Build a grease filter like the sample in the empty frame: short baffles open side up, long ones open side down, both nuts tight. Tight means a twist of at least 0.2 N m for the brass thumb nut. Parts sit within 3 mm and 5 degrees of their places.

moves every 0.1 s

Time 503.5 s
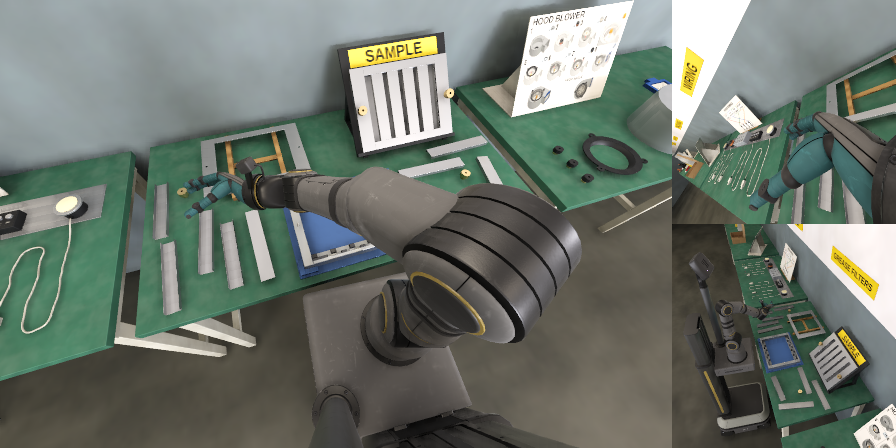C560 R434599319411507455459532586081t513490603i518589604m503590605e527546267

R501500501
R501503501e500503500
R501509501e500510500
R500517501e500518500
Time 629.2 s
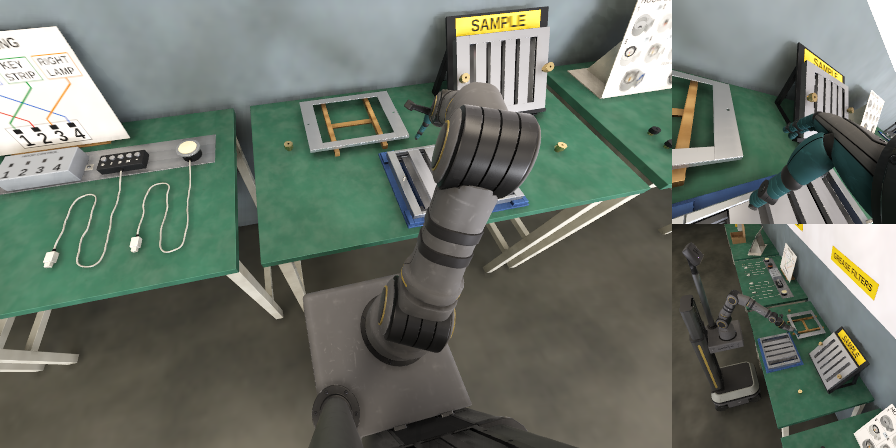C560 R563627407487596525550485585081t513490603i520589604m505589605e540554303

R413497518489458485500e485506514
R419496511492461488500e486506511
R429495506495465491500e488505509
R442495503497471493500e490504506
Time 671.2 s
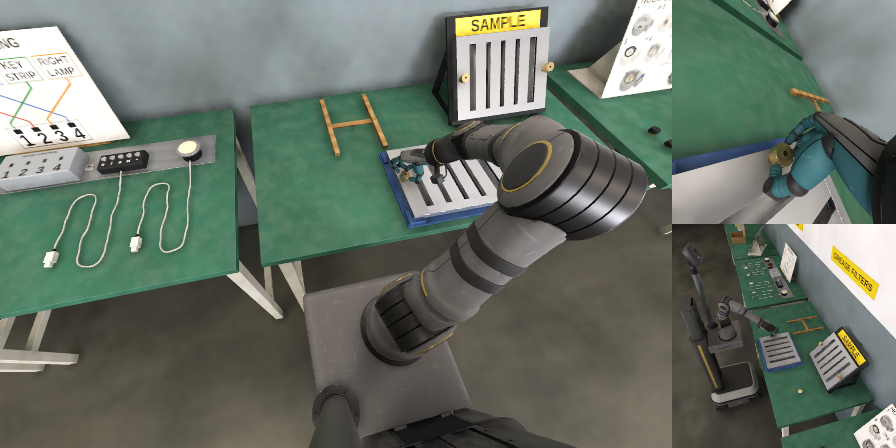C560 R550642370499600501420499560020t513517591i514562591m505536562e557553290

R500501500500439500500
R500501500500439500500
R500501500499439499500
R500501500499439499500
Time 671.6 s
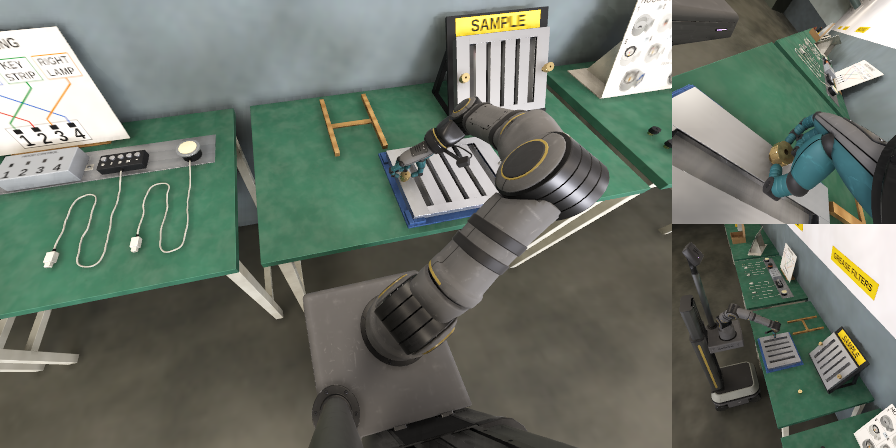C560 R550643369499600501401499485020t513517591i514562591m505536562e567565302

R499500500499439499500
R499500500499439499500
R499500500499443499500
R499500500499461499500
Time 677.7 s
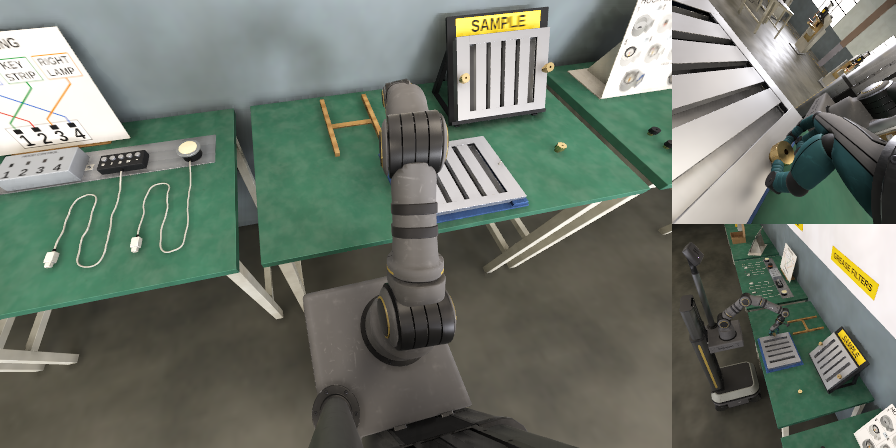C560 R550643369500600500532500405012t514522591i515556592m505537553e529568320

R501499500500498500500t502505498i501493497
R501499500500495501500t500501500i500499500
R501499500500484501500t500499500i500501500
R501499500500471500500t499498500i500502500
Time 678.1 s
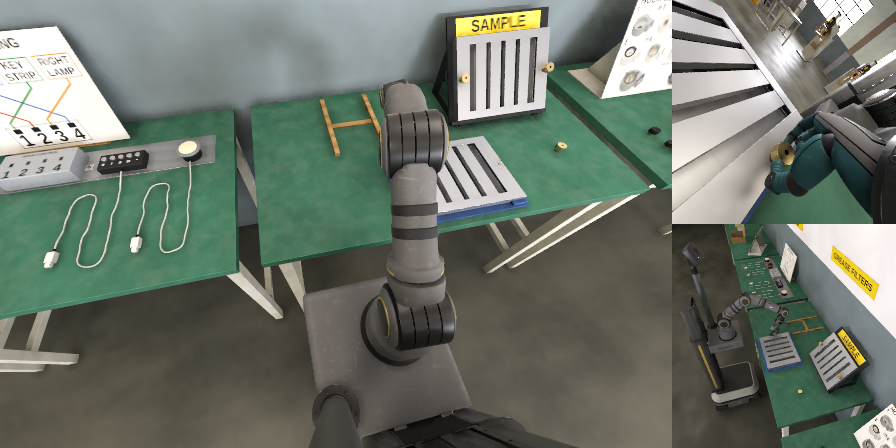C560 R550643369500600500539500408013t514521591i515557592m505537553e528568320

R501499500500456500500t499497500i500502500
R501499500500446500500t499497500i500503500
R500499499500440500500t499496500i499504500
R500499499500438500500i500503500
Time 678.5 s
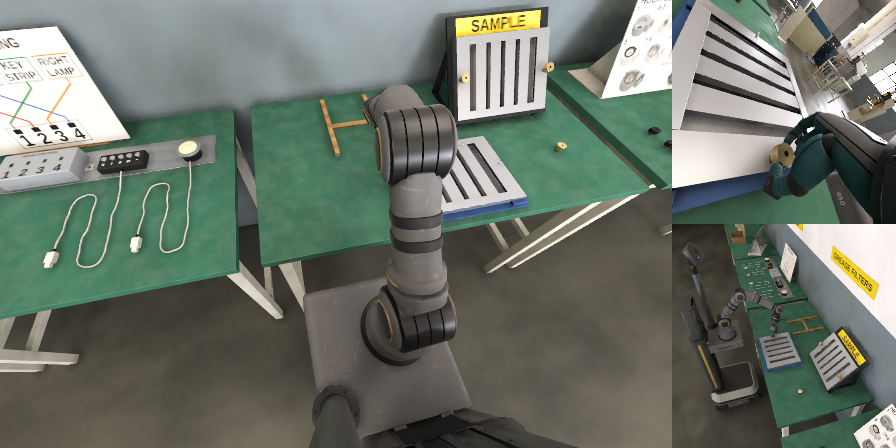C560 R550643369500600500590500457020t513517591i514561592m505537553e525559311

R500499500500438500500t500499499m500499503
R500500500500439500500i500500499m500499506
R500500500500439500500m500499506
R500500500500439500500t501501500m500500505
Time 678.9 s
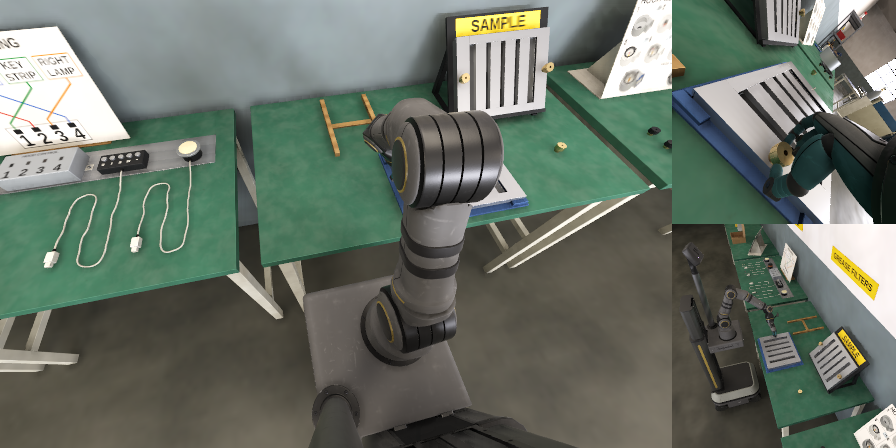C560 R550643369500600499594500534020t513517590i514561591m505536559e528551296

R500500500500439501500m500500504
R500500500500441501500
R501499500501454500500
R501499501501469500500
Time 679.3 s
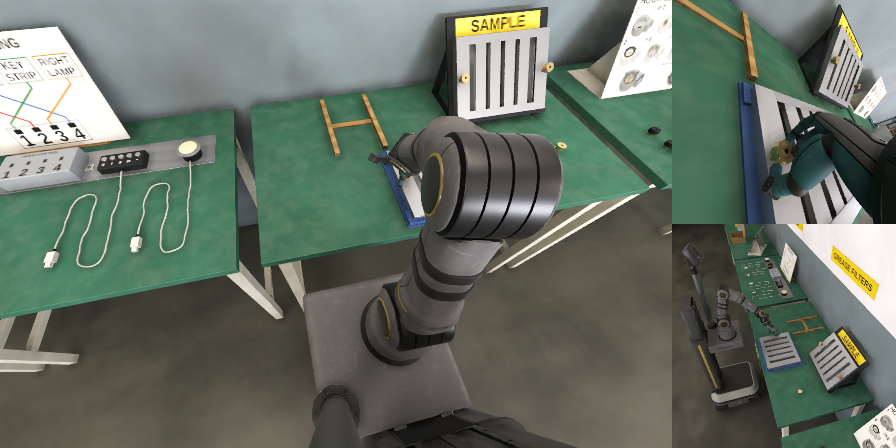C560 R550643369501600499552500586019t514517590i514561591m505536562e533547285

R501499501501480501500
R500500501500483501500
R501500500500483501500
R501500501500483500500
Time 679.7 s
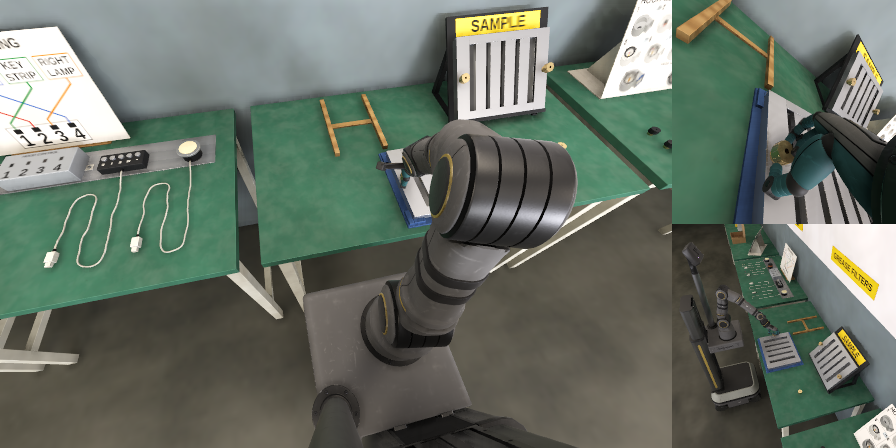C560 R550643368500600500531501595019t514517590i514561591m505536562e534547283

R501500501500483500500
R501500501500482500500
R501500501500481500500
R500499501500481500500e514501500
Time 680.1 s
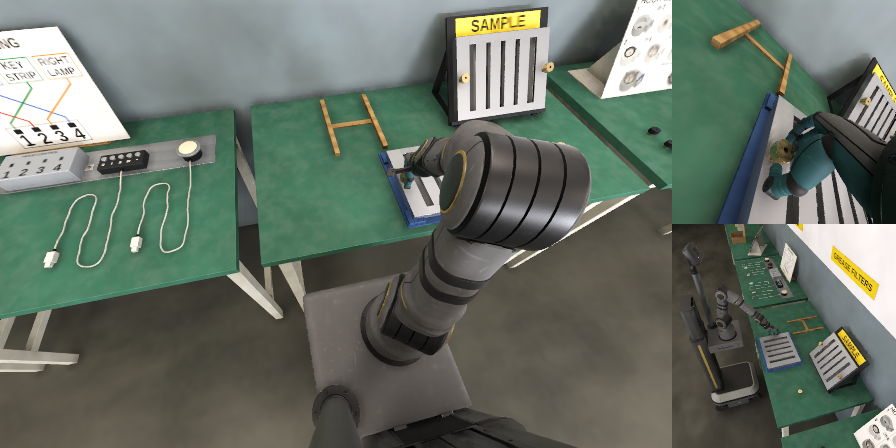C560 R551643369500600499512500599019t514517590i514561591m505536562e537547283

R499499501500481500500
R500499501500480500500
R500499502500480500500
R500500502500472500500
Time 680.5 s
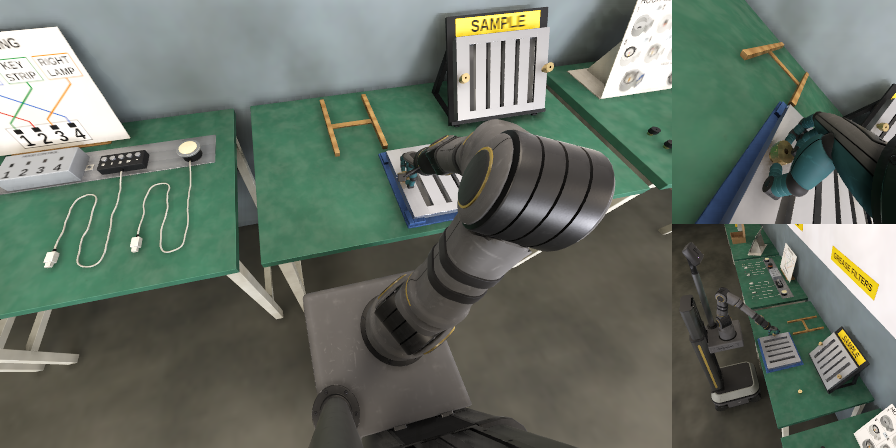C560 R550643369501600499484501599019t514517590i514561591m505536562e542547284

R500500501500458501500
R500500501500446501500e541515516
R501500501500440501500
R501500501500439500500
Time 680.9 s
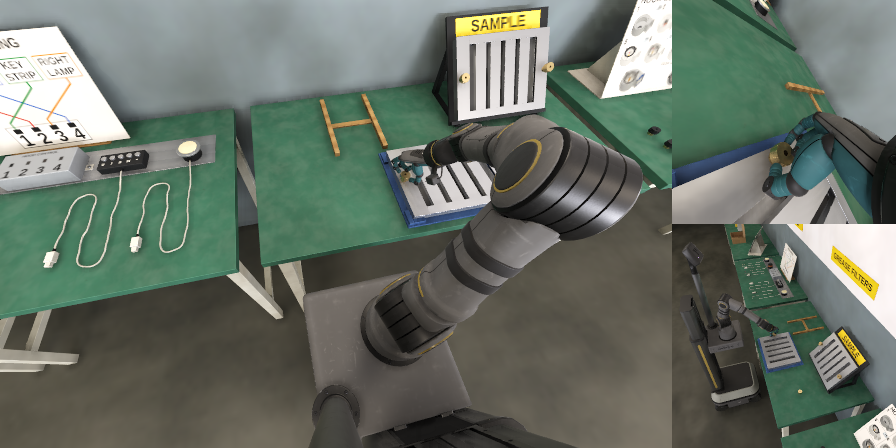C560 R550643369500600500426500567019t514517590i514561591m505536562e554552289

R501500500500439500500
R500501500500439500500
R500501500499439500500
R500501500499439500500
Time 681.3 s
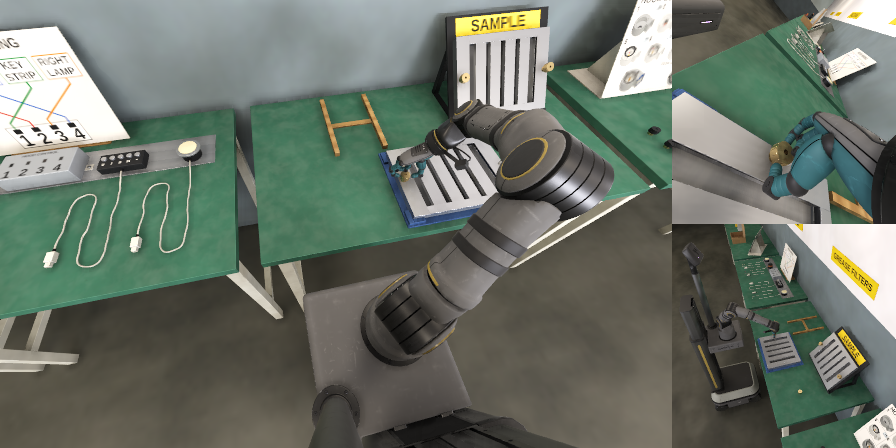C560 R550643369500600501400500505019t514517590i514561591m505536562e565562301

R500500500499439499500
R499500500500439499500
R499500500500439499500
R499500500499451500500e491520524
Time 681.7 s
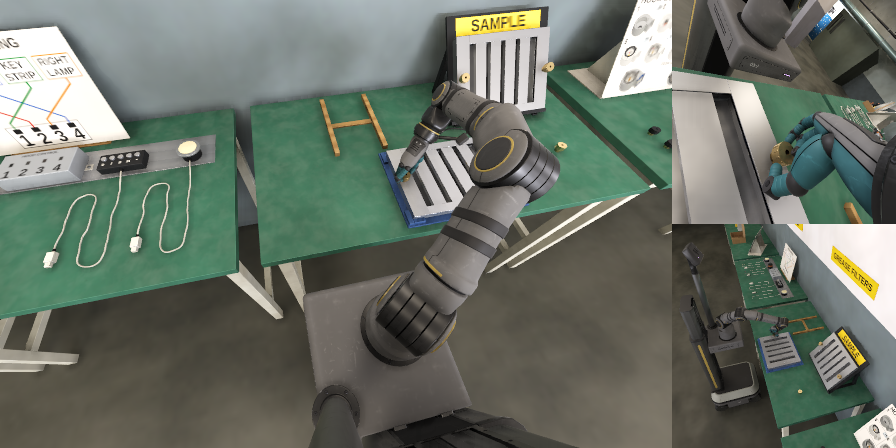C560 R550643369499600501432500427019t514517590i514561591m505536562e565573314

R499500500499471499500
hold
hold
hold
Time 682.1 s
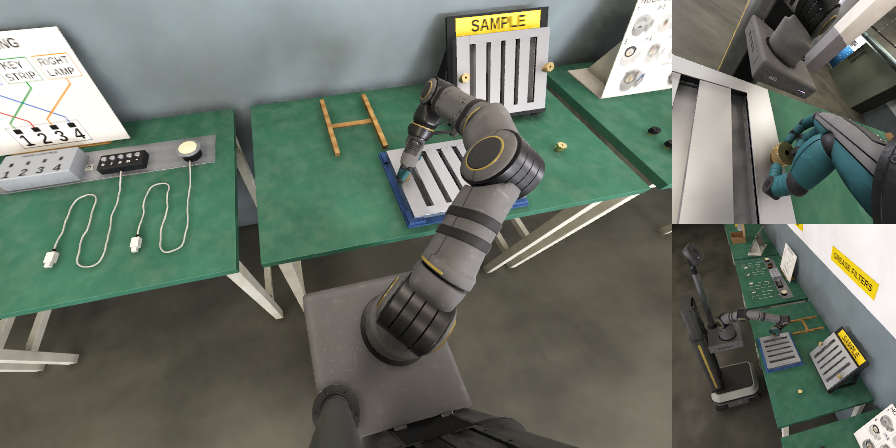C560 R550643369500600500445500417019t514517590i514561591m505536562e564576317

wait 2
R499500501500501500500t500503500i500497500
R499501501500503500500t500505500i500495500
R499501501500505500500
R499500500500510500500i500495500
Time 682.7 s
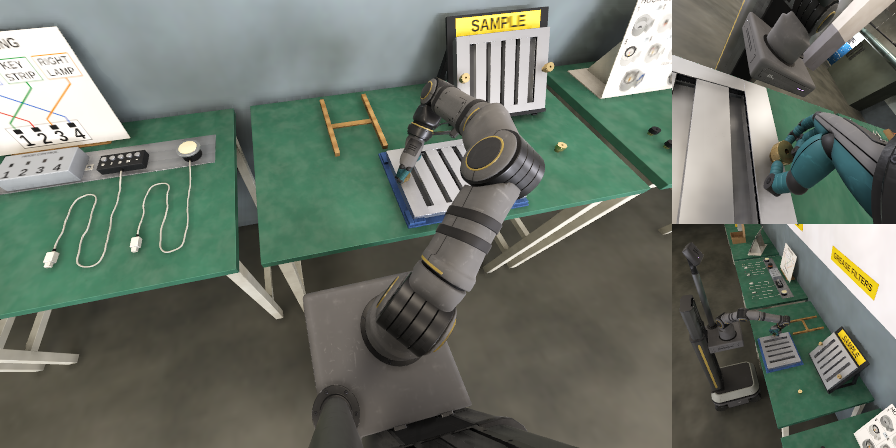C560 R550643369500600500443500418015t514520590i514558591m505536562e564576317

R500499500500522501500i500501500
R500500500500536501500t500499499i500498499
R501500500500548500500t501503498i501495497m500500498
R500499500500556500500t501507497i501491496m500500497
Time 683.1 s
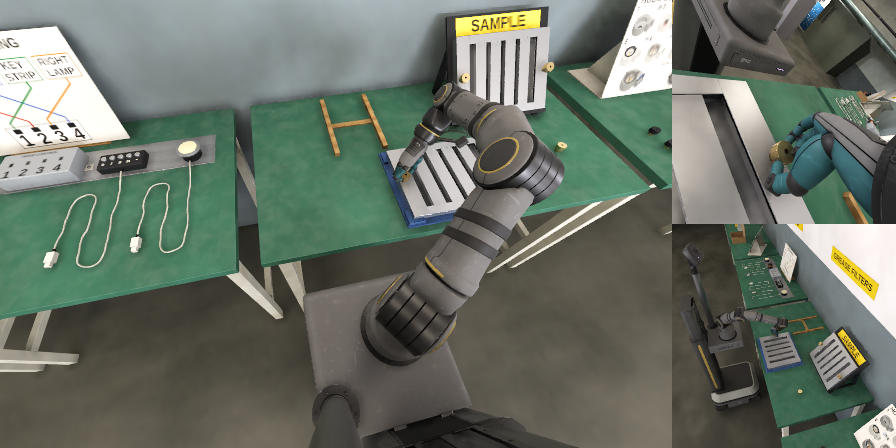C560 R549643369500600500415500447014t514520590i514557591m505536562e567572312

R501499500500559500500t501508498i501492497
R501499500500561501500t501509498i501491498m500500497
R501499500500561501500m500500497
R500499499500561500500t502509497
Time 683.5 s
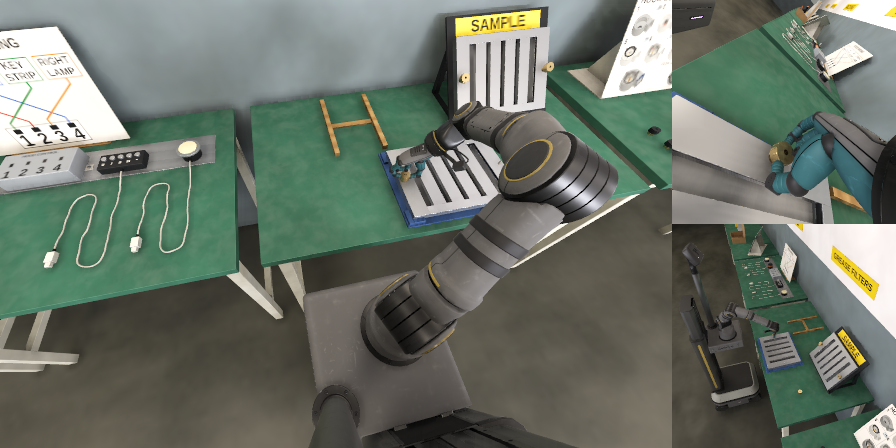C560 R550643369500600500402500520012t513521591i514555592m506536558e565561298

R500500499500560500500i502491496m500500497
R500500499500560500500
R500500499500560500500
R500500499500558500500m500500498
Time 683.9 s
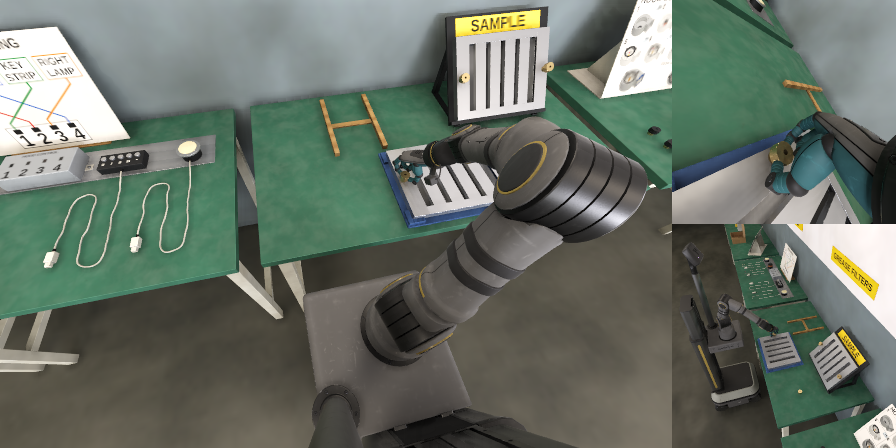C560 R550643369500600500436500577012t514521591i515555592m506536555e553551287

R499500498500547500500
R499500499500535500500
R499500499500526499500
R499501499500523499500m500501499
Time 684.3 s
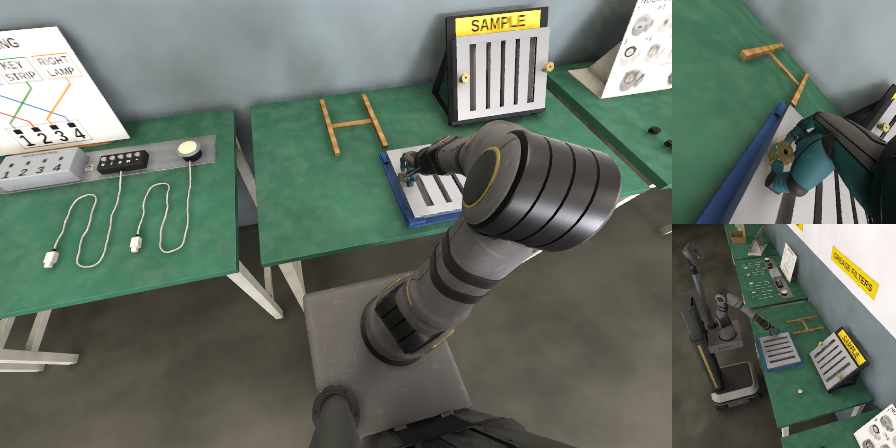C560 R550643369500600500491500600012t514522591i515556592m506536554e542547284

R499501499500522499500
R498500499500521500500
R498500499500519500500
R498500499500518501500
